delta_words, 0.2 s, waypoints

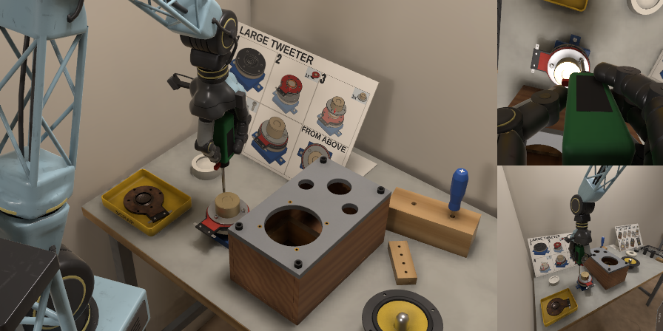R -74 903 1132, 3 100 3, 47 -4 88, 36, tips 0 -23 177, 30 23 180, 0 36 179, -30 17 178. Camera 1125, -1 65 76, 100 2 0

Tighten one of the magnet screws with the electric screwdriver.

R down 1 tipaway 0 close 15t500521492i500492497m500477494r500500500
